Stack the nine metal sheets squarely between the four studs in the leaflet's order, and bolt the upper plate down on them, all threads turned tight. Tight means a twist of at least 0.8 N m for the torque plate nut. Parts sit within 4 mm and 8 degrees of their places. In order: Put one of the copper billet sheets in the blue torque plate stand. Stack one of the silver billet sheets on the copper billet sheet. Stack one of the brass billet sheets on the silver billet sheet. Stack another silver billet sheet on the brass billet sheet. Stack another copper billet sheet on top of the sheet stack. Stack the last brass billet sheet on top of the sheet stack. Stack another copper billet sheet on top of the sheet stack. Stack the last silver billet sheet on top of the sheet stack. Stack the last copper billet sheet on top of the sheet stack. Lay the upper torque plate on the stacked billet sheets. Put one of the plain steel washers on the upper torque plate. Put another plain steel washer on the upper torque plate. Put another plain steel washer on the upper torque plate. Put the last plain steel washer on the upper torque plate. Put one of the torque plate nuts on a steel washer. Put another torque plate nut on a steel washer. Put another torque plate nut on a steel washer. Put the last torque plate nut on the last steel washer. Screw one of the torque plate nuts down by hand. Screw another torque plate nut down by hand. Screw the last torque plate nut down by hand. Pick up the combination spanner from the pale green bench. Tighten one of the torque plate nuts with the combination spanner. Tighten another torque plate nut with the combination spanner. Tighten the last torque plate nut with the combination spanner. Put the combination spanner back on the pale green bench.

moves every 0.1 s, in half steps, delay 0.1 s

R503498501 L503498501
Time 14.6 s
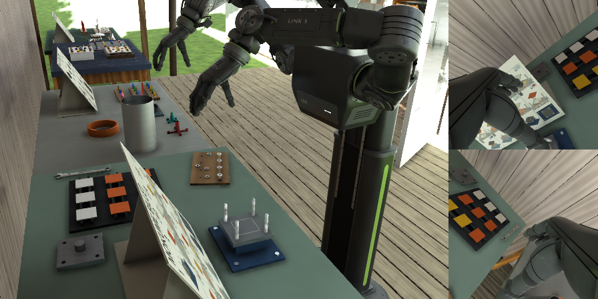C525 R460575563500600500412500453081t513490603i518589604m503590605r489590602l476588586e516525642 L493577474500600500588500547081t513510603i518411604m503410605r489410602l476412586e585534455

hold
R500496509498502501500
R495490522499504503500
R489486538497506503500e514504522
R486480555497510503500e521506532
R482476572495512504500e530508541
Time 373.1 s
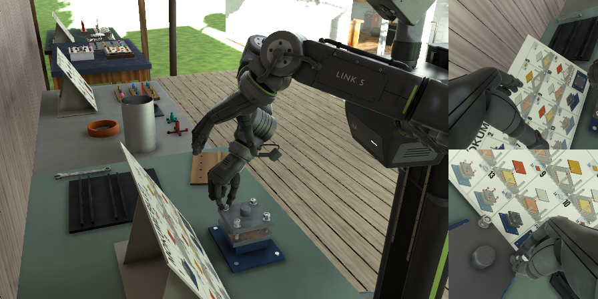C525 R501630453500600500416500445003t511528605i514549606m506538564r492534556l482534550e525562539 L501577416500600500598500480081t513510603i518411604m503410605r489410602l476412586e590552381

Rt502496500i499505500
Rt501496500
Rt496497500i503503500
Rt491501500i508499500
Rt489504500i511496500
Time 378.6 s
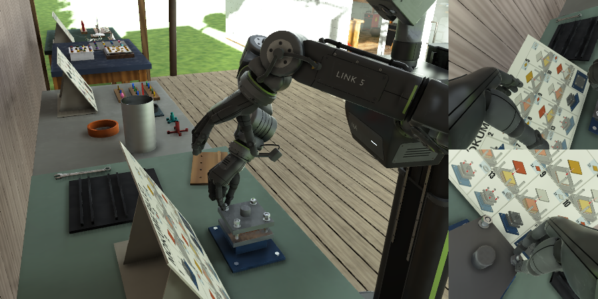C525 R501630453500600500416500445000t506530605i518548606m506538564r492534556l482534550e525562539 L501577416500600500598500480081t513510603i518411604m503410605r489410602l476412586e590552381

Ri497495498
Rt506506498
Rt503499500i498501500
Rt502496500i499504500
Rt501496500i499505500
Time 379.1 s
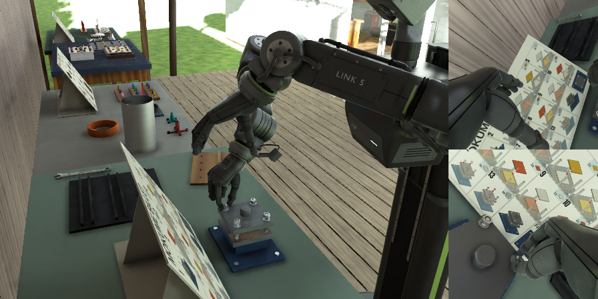C525 R501630453500600500416500445004t512528605i513550606m506538564r492534556l482534550e525562539 L501577416500600500598500480081t513510603i518411604m503410605r489410602l476412586e590552381

Rt497497500i502503500
Rt492500500i507500500
Rt489504500i510496500
Rt490505500i509495500
Rt496506500i504494500
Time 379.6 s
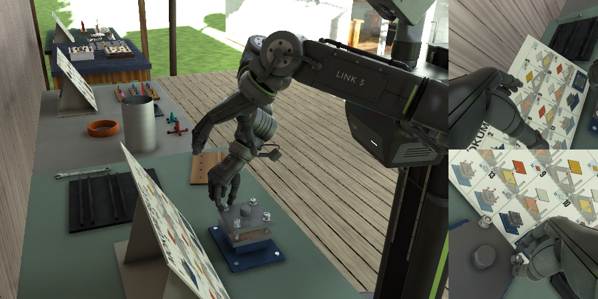C525 R501630453500600500416500445008t506525605i519553606m506538564r492534556l482534550e525562539 L501577416500600500598500480081t513510603i518411604m503410605r489410602l476412586e590552381

Rt503507499i499493499
Rt507508499i496492498
Rt507505500i496495499
Rt506503500
Ri497497499
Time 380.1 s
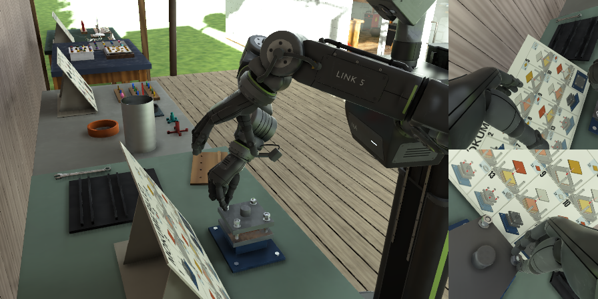C525 R501630453500600500416500445000t504532605i521546606m506538564r492534556l482534550e525562539 L501577416500600500598500480081t513510603i518411604m503410605r489410602l476412586e590552381

Rt506503499i497496498
Rt506504499i496496498
Rt507504498i496496498
R502500504t507505498i496496498
Rt507505498i497495498
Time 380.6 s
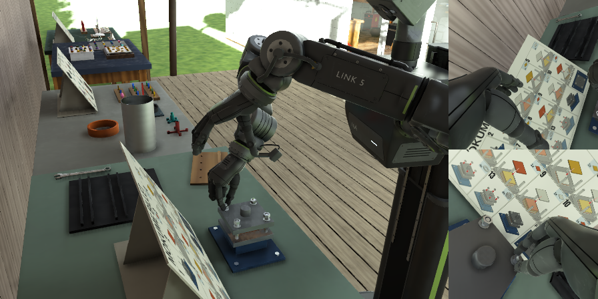C525 R501630453500600500416500445001t507529605i517548606m506538564r492534556l482534550e525562539 L501577416500600500598500480081t513510603i518411604m503410605r489410602l476412586e590552381

Rt506506498
Rt503500500i499500500
Rt502497500i499503500
Rt502496500i500505500
Rt499496500i501504500
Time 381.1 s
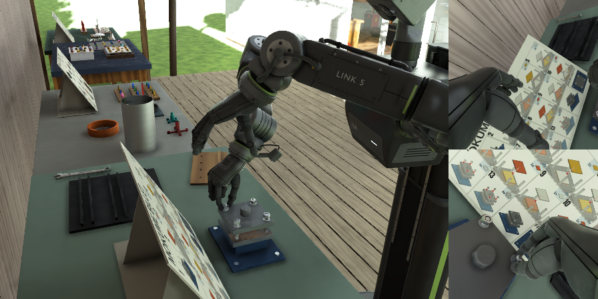C525 R501630453500600500416500445005t512527605i513551606m506538564r492534556l482534550e525562539 L501577416500600500598500480081t513510603i518411604m503410605r489410602l476412586e590552381

Rt494499500i505501500
Rt490502500i509498500
Rt489505500i510495500
Rt494506500i506494500
Rt500507500i500493499
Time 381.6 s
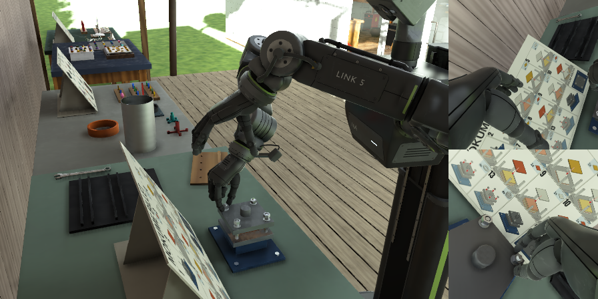C525 R501630453500600500416500445007t504526605i522552606m506538564r492534556l482534550e525562539 L501577416500600500598500480081t513510603i518411604m503410605r489410602l476412586e590552381

Rt505508499i496492498
Rt506508499i495493498
Rt506504500i497496499
Rt506503500
Rt506503499i497496498
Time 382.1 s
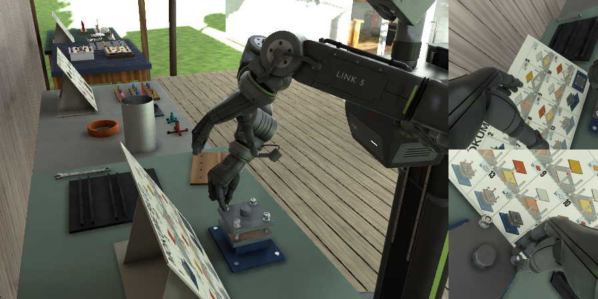C525 R501630453500600500416500445000t504532605i521546606m506538564r492534556l482534550e525562539 L501577416500600500598500480081t513510603i518411604m503410605r489410602l476412586e590552381

Rt507503499
Ri496496498
Rt507504498i496495498
Rt507505498i496495498
Rt507506498
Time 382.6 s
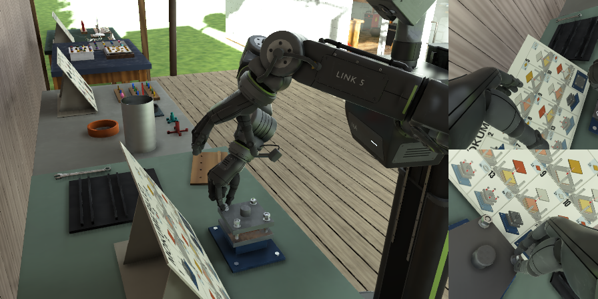C525 R501631453500600500416500445001t508529605i516549606m506538564r492534556l482534550e525562539 L501577416500600500598500480081t513510603i518411604m503410605r489410602l476412586e590552381

hold
Rt502499500i499502500
Rt501496500i499505500
Rt501496500
Rt496497500i503503500
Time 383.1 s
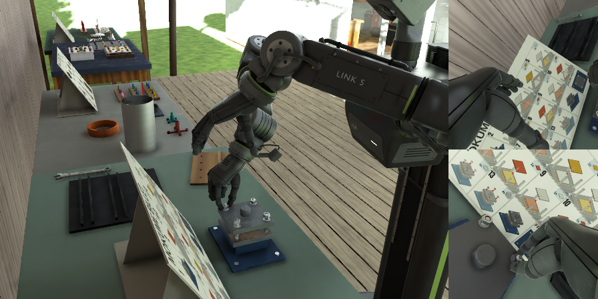C525 R501630453500600500416500445006t513527605i513552606m506538564r492534556l482534550e525562539 L501577416500600500598500480081t513510603i518411604m503410605r489410602l476412586e590552381

Rt492500500i508499500
Rt489504500i511496500
Rt492506500i508494500
Rt497507499i502494499
Rt503508499i497493499
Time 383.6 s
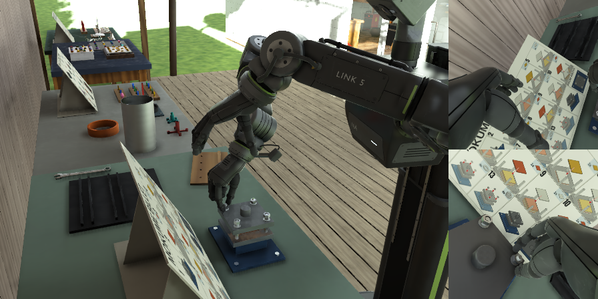C525 R501630453500600500416500445005t502527605i523551606m506538564r492534556l482534550e525562539 L501577416500600500598500480081t513510603i518411604m503410605r489410602l476412586e590552381

Rt506508499i496492498
Rt507504500i497495499
Ri497496499
hold
Rt506503499i497496498
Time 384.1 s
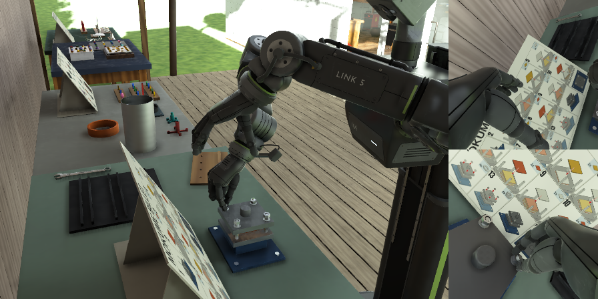C525 R501630453500600500416500445000t505532605i521547606m506538564r492534556l482534550e525562539 L501577416500600500598500480081t513510603i518411604m503410605r489410602l476412586e590552381

Rt507503499i497496498
Ri496496498
Rt508504498i496495498
hold
Ri498494498
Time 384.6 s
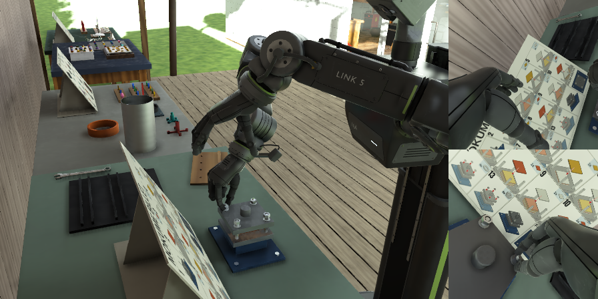C525 R501630453500600500416500445001t508530605i516549606m506538564r492534556l482534550e525562539 L501577416500600500598500480081t513510603i518411604m503410605r489410602l476412586e590552381

Rt505499500i498500500
Rt505496500i499503500
Rt503495500i499505500
Rt500497500i502503499
Rt493499500i506501500
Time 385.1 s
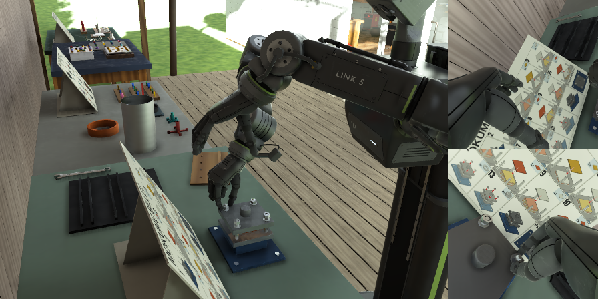C525 R501630453500600500416500445007t513525605i513553606m506538564r492534556l482534550e525562539 L501577416500600500598500480081t513510603i518411604m503410605r489410602l476412586e590552381

Rt490503500i510497500
Rt489505500i509495500
Rt495506500i505494500
Rt501507500i499493499
Rt506508499i496492498
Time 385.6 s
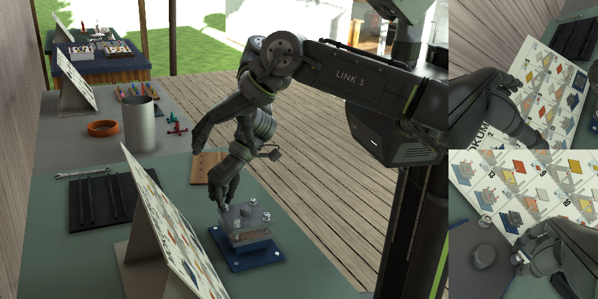C525 R501630453500600500416500445003t501528605i524550606m506538564r492534556l482534550e525562539 L501577416500600500598500480081t513510603i518411604m503410605r489410602l476412586e590552381

Rt506507499i495493498
Rt506504500i497496499
Ri497496499
Rt506503499
Rt507503499i497496498
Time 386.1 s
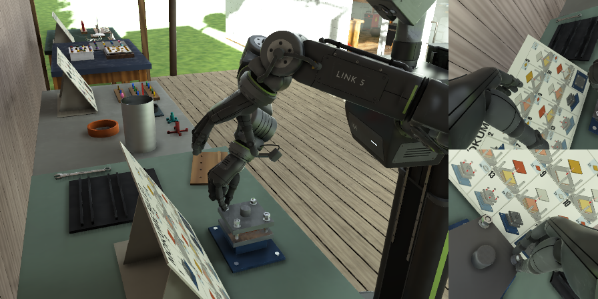C525 R501630453500600500416500445000t505531605i520547606m506538564r492534556l482534550e525562539 L501577416500600500598500480081t513510603i518411604m503410605r489410602l476412586e590552381

Ri496496498
Rt507504499
Rt507505498i496495498
Rt508505498
hold
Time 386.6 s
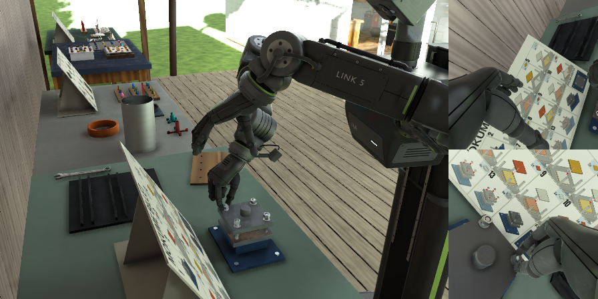C525 R500631453500600500416500445002t508529604i514550606m506538564r492534556l482534550e525562539 L501577416500600500598500480081t513510603i518411604m503410605r489410602l476412586e590552381

Rt505497500i500502500
Rt504494501i499505500
Rt502495501i500505500
Rt496498500i504502500
Rt491501500i509499500
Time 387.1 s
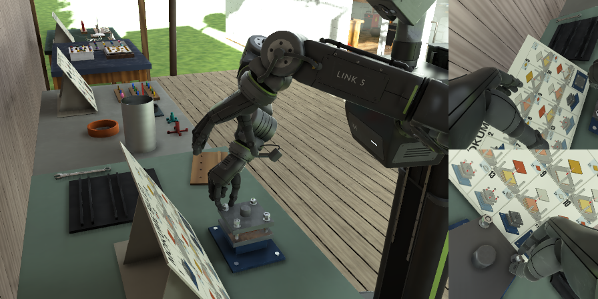C525 R501630453500600500416500445009t513524605i513554606m506538564r492534556l482534550e525562539 L501577416500600500598500480081t513510603i518411604m503410605r489410602l476412586e590552381

Rt489504500i510495500
Rt493506500i507494500
Rt498507499i501494499
Rt504508499i497493498
Rt506508499i495492498
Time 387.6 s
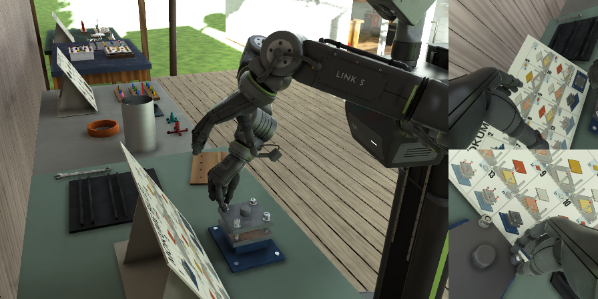C525 R501630453500600500416500445000t502531605i523547606m506538564r492534556l482534550e525562539 L501577416500600500598500480081t513510603i518411604m503410605r489410602l476412586e590552381

Rt506504500i497495499
hold
Rt505504500i498496499
Rt505504499
Rt506504499i497496498
hold
Rt506504499i497496498
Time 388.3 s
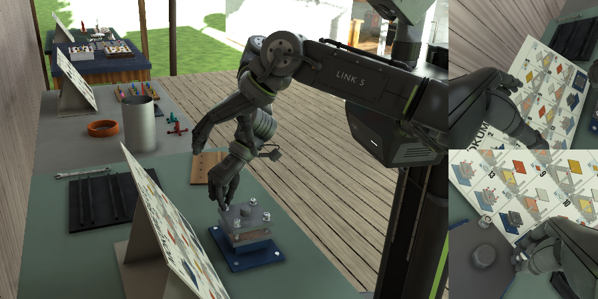C525 R501630453500600500416500445000t506531605i519548606m506538564r492534556l482534550e525562539 L501577416500600500598500480081t513510603i518411604m503410605r489410602l476412586e590552381

Rt506504499
hold
Rt502498500i500501500
Rt500495500i502504500
hold
Rt498498500i503502500
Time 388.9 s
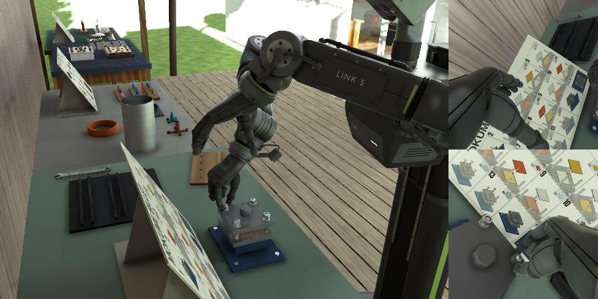C525 R501630453500600500416500445005t507527605i518551606m506538564r492534556l482534550e525562539 L501577416500600500598500480081t513510603i518411604m503410605r489410602l476412586e590552381

Rt496501500i504499500
Rt495503500i505497500
Rt495504500i504497500
Rt499504500i501496499
Rt503506500i497494499
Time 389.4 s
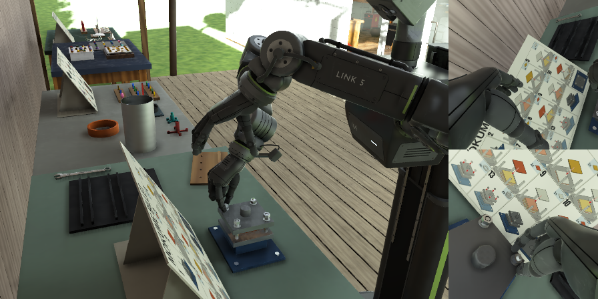C525 R501630453500600500416500445003t501528605i524550606m506538564r492534556l482534550e525562539 L501577416500600500598500480081t513510603i518411604m503410605r489410602l476412586e590552381

Rt506507499i495492498
Rt507505500i496495499
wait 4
Rt505504499
Ri498496498
hold
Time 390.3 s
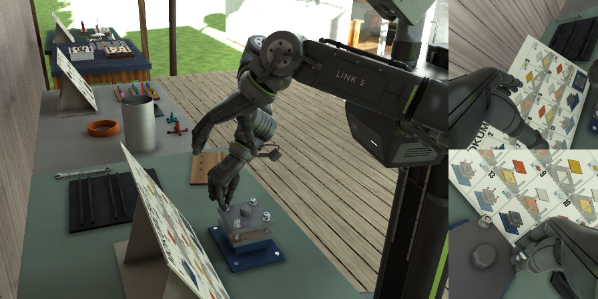C525 R501630453500600500416500445000t505531605i521547606m506538564r492534556l482534550e525562539 L501577416500600500598500480081t513510603i518411604m503410605r489410602l476412586e590552381

hold
Rt503505499i498494499
Rt501502499i500497499
Rt498498500i502501500
Rt497496500i503503500
Rt499496500i501504500
Rt503495500i497505500
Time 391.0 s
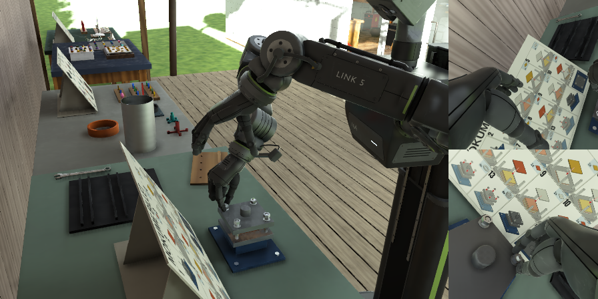C525 R501630453500600500416500445002t503529605i522549606m506538564r492534556l482534550e525562539 L501577416500600500598500480081t513510603i518411604m503410605r489410602l476412586e590552381

Rt507496500i493504500
Rt508497500i492503500
Rt499500500i501500500
Rt502500500i498501500m500499499
Rt503499500i498501500r500499499l500499500
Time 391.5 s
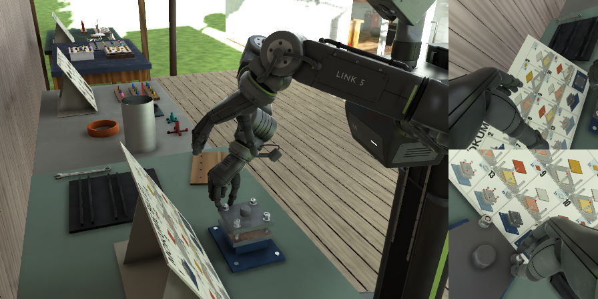C525 R501630453500600500416500445009t508524605i517554606m506538563r492534556l482534550e525562539 L501577416500600500598500480081t513510603i518411604m503410605r489410602l476412586e590552381

hold
Ri498501499
R503494501500496500500t501499500e502494495
R504482498500490500500i499501500
R506470493500482500500t500498500i500503500
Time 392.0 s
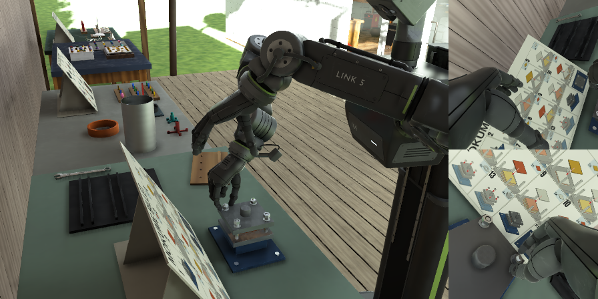C525 R501630453500600500417500444010t513523605i513555605m506537563r492533555l482533550e525562539 L501577416500600500598500480081t513510603i518411604m503410605r489410602l476412586e590552381

R508468488500470500500
R508472483498460501500
R509482481498454501500
R511488480498452501500
R511492480500452500500
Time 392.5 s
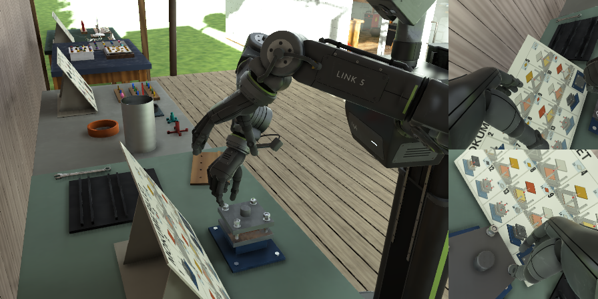C525 R502625450500600500433500426013t512521605i513558605m506537563r492533555l482533550e525560540 L501577416500600500598500480081t513510603i518411604m503410605r489410602l476412586e590552381

R511494480500452500500e497518497
R511496480500452500500e497522493
R512498479498452501500
R512498479498452501500
R511500480498452501500
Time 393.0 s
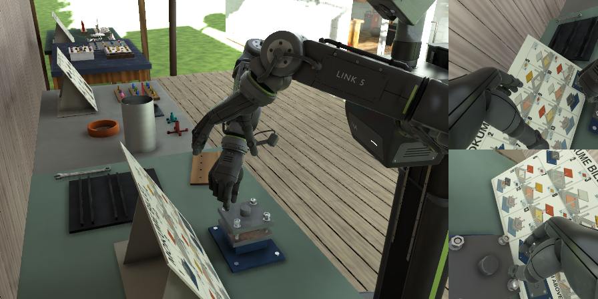C525 R504624445500600500462500408013t512521605i513558605m506537563r492533555l482533550e524564540 L501577416500600500598500480081t513510603i518411604m503410605r489410602l476412586e590552381

R511498480500450500500
R511498480500450500500
R511498480500450500500
R511500480498452501500
R511502482498454501500
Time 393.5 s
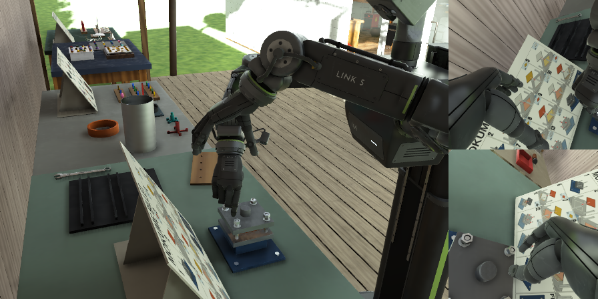C525 R506624440500600500496500400013t512521605i513558605m506537563r492533555l482533550e524573536 L501577416500600500598500480081t513510603i518411604m503410605r489410602l476412586e590552381

R511502482498458501500
R509502487500464500500
R508502490500474500500
hold
R504500500500494500500
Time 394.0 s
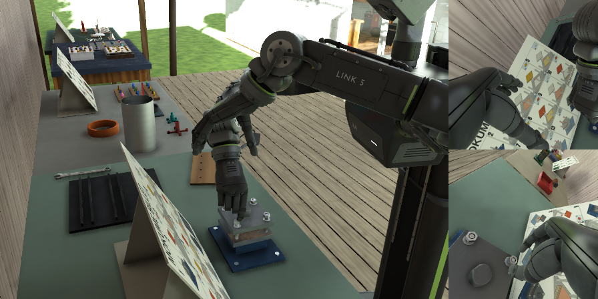C525 R507625437500600500522500403013t512521605i513558605m506537563r492533555l482533550e526580529 L501577416500600500598500480081t513510603i518411604m503410605r489410602l476412586e590552381

hold
hold
R501498502
hold
hold
R501508502
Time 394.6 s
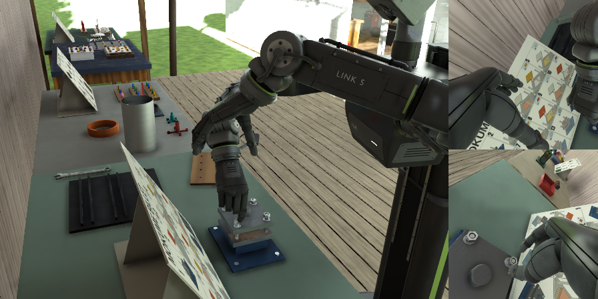C525 R507625436500600500524500403013t512521605i513558605m506537563r492533555l482533550e526580528 L501577416500600500598500480081t513510603i518411604m503410605r489410602l476412586e590552381

R501516502e503504497
R501524502
R501522502
R503516501
hold
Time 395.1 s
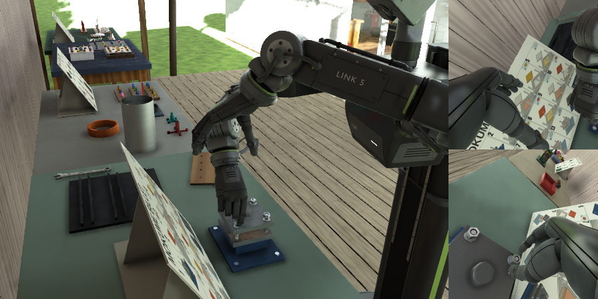C525 R507628436500600500524500403013t512521605i513558605m506537563r492533555l482533550e526581527 L501577416500600500598500480081t513510603i518411604m503410605r489410602l476412586e590552381

hold
R502498504
hold
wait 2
Rt500505500i500498500m499500500
Rt500507500i500496500
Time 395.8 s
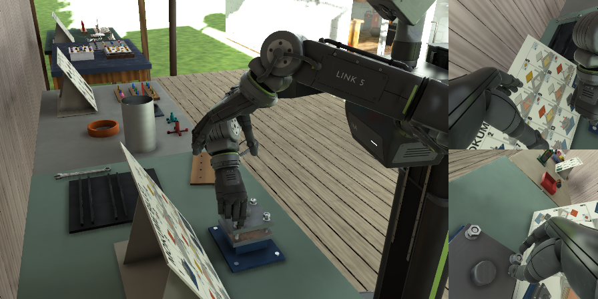C525 R507630436500600500524500403013t512521605i513558605m506537563r492533555l482533550e526582527 L501577416500600500598500480081t513510603i518411604m503410605r489410602l476412586e590552381

Ri500496500
Rt500506500i500495500
Rt500506500i500495500
Rt500501499i500495500
Rt500500499
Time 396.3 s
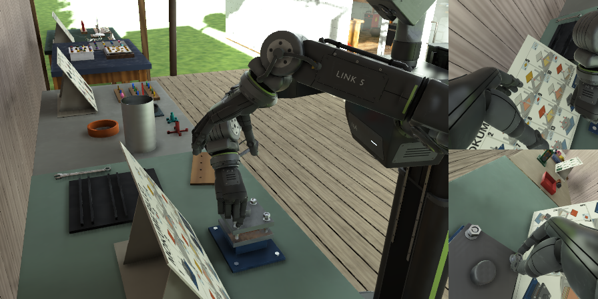C525 R507630436500600500524500403003t512529605i513552606m505537563r492533555l482533550e526582527 L501577416500600500598500480081t513510603i518411604m503410605r489410602l476412586e590552381

Rt501508498i501495499m500500499l500500499
Rt501510498i501495498m500500497r500500498l500500498
hold
Rt501508498m500500497r500500497l501500498
Rm500500497l501500498
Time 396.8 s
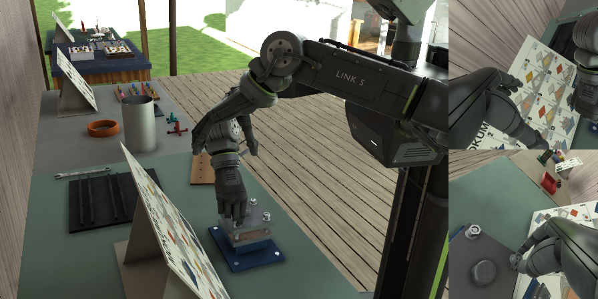C525 R507630436500600500524500403002t512529605i513551605m505537560r492533553l482533548e526582527 L501577416500600500598500480081t513510603i518411604m503410605r489410602l476412586e590552381

hold
hold
Rm500500499r500501499l500501499
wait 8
Rt500502499i500498499m500500501r500500501l500500501
Rt500496500i500504500m500500502r500500502l500500502
Rt499496500i502505500m500500503
Rt495498500i505503500r500500502l500500502
Rt491501500i508499500m500500502r500500502
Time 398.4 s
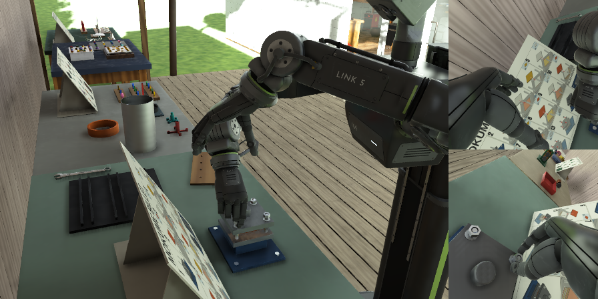C525 R507630436500600500524500403007t512526605i515554605m505537559r492534553l482534548e526582527 L501577416500600500598500480081t513510603i518411604m503410605r489410602l476412586e590552381

Rt490504500i509496500r500500502
Rt494506500i506494500m500500502l501500501
Rt499507500i501494500r500500501
Rt505508499i497493499r500500501l500500501
Rt506508499i495493498r500500501
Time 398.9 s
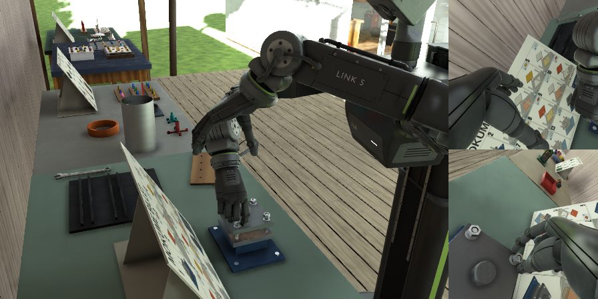C525 R507630436500600500524500403000t502532605i523548605m505537562r492534555l483534549e526582527 L501577416500600500598500480081t513510603i518411604m503410605r489410602l476412586e590552381

Rt506504500i496496499
Rt506503500r500500501
Rt506503500m500501501
Rt506504499i497496498l500500501
Rt507504499
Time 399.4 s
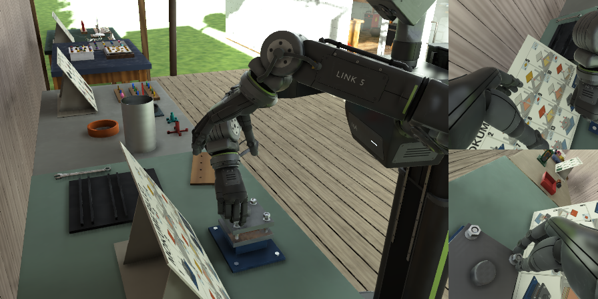C525 R507630436500600500524500403000t505532605i520548606m505537563r492534556l482534550e526582527 L501577416500600500598500480081t513510603i518411604m503410605r489410602l476412586e590552381

Rt507504498i496496498
Rt507505498i496495498
Rt507506498
hold
Rt503500500i499502500
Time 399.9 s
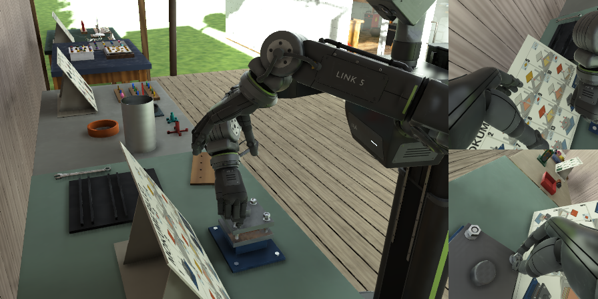C525 R507630436500600500524500403003t511529605i514550605m505538563r492534557l482534551e526582527 L501577416500600500598500480081t513510603i518411604m503410605r489410602l476412586e590552381

Rt502497500i499505500
Rt502496500i499505500
Rt498497500i503503500
Rt492500500i507500500
Rt489504500i510497500
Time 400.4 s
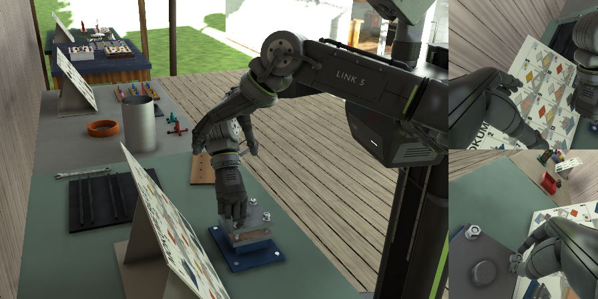C525 R507630436500600500524500403009t512525605i515555605m505538563r492534557l482534551e526582527 L501577416500600500598500480081t513510603i518411604m503410605r489410602l476412586e590552381

Rt491506499i509495500
Rt497507499i504494499
Rt502507499i498493499
Rt506507500i495492499
Rt507505500i496495499
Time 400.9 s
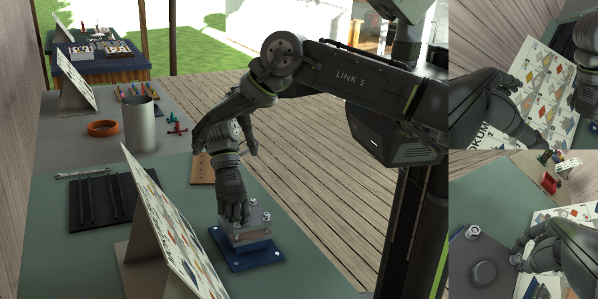C525 R507630436500600500524500403000t503533605i523547605m505538563r492534557l482534551e526582527 L501577416500600500598500480081t513510603i518411604m503410605r489410602l476412586e590552381

hold
Rt506504500i497497499
Rt506504499i497497498
Rt507504499i497496498
Rt507504498i496496498
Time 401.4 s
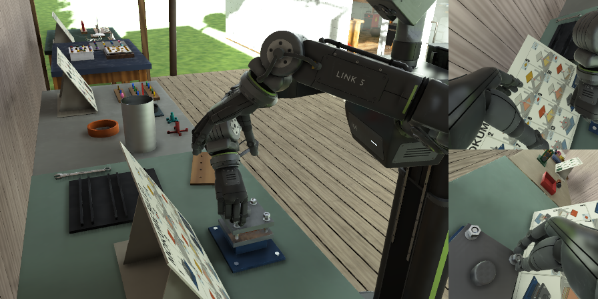C525 R507629436500600500524500403000t506532606i519549605m505538563r492534557l482534551e526582527 L501577416500600500598500480081t513510603i518411604m503410605r489410602l476412586e590552381

Rt507505498
Rt507505498i496495498
Rt507506498
Rt504500500i498501500
Rt502498500i499503500
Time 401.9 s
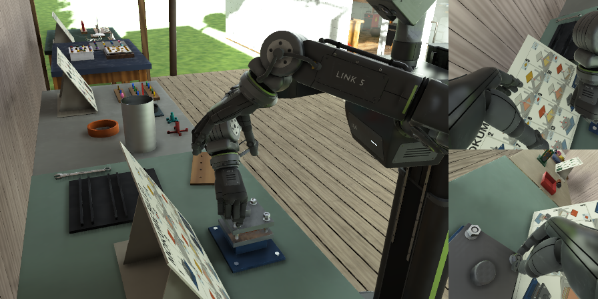C525 R507630436500600500524500403003t512529605i513550605m505538563r492534557l482534551e526582527 L501577416500600500598500480081t513510603i518411604m503410605r489410602l476412586e590552381

Rt501496500i499505500
Rt499497500i501504500
Rt494499500i505502500
Rt490503500i509498500
Rt489505500i510495500
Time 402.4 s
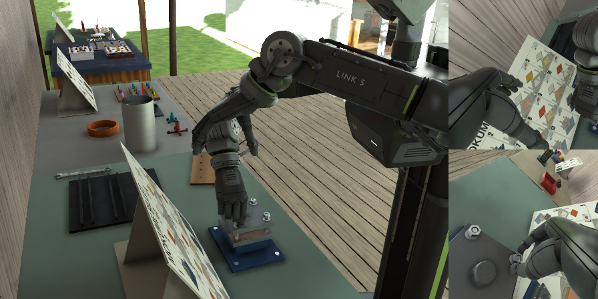C525 R507630436500600500524500403009t509525605i516555605m505538563r492534557l482534551e526582527 L501577416500600500598500480081t513510603i518411604m503410605r489410602l476412586e590552381

Rt494506500i506494500
Rt501507499i501494499
Rt506508500i497493499
Rt507507499i496493498
Rt506504500i497496499
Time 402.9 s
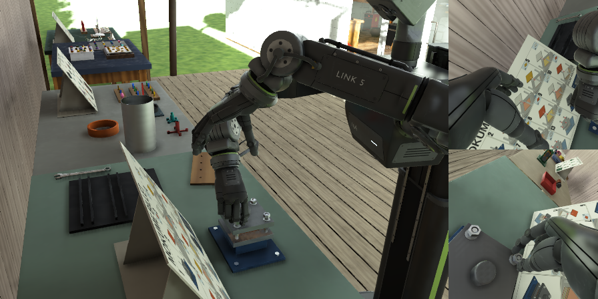C525 R507630436500600500524500403000t504533605i522547605m505538563r492534557l482534551e526582527 L501577416500600500598500480081t513510603i518411604m503410605r489410602l476412586e590552381

Ri497497499
Rt506503500i497497499
Rt507504499i497497498
Rt507504498i496497498
Rt508504498i496496498
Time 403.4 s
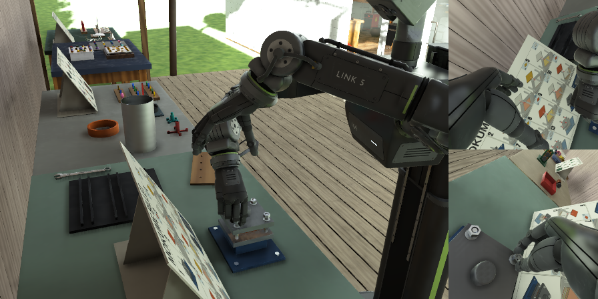C525 R507630436500600500524500403000t506531605i519549605m505538563r492534557l482534551e526582527 L501577416500600500598500480081t513510603i518411604m503410605r489410602l476412586e590552381

Ri496495498
Rt507506498
Ri499495499
Rt503499500i499502500
Rt502496500i499505500
